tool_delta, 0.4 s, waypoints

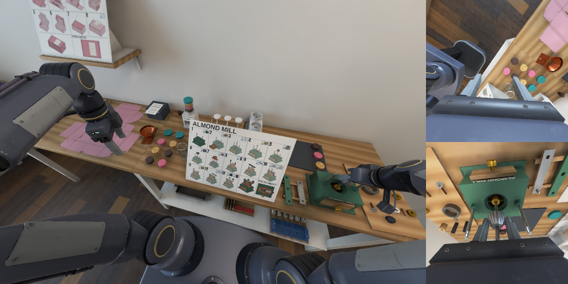R 535 522 251, 11 90 41, -97 0 26, 36. L -322 377 314, 1 100 0, -27 1 96, 70. Base. Camera 658, 0 76 65, 100 0 0

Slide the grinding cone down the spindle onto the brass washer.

R521500544500500500494 L500500500500500500500
